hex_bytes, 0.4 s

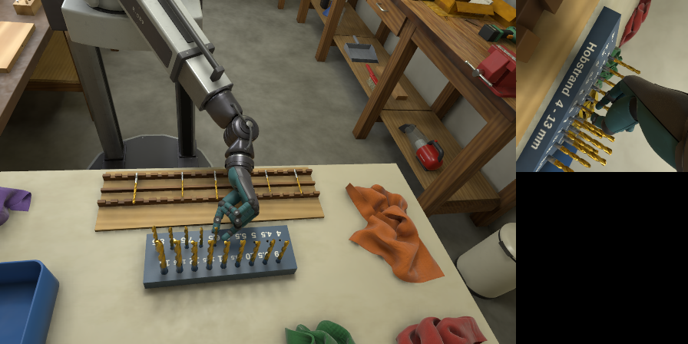R 10 586 329, -58 32 -75, 81 9 -58, 0, tips 20 36 123, 21 61 123, 6 29 74, -9 26 81, -17 28 71. Base. Camera 1468, 11 75 65, 99 -15 0

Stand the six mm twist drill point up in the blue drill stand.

77174577F716A8D6B7FFF800800800800800800800800800800800800800800800800800800
